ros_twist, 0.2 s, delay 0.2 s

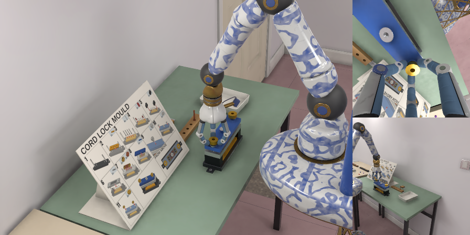R 408 24 116, 0 0 -100, -44 90 0, 27, tips 0 -19 147, 20 11 147, -20 12 146. Base. Camera -193 1316 1209, 41 -71 -57, -88 -46 -5

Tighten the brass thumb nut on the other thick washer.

twist: {linear: {x: 0.000, y: 0.001, z: 0.002}, angular: {x: 0.01, y: -0.01, z: -2.17}}
gripper: {position: 0.010}
thumb: {thumb_x: 0.000, thumb_y: 0.005, thumb_z: -0.004}
index: {index_x: -0.007, index_y: -0.003, index_z: -0.004}
middle: {middle_x: 0.000, middle_y: 0.000, middle_z: 0.000}
cmd_vel: {linear: {x: 0.000, y: 0.000}, angular: {z: 0.00}}
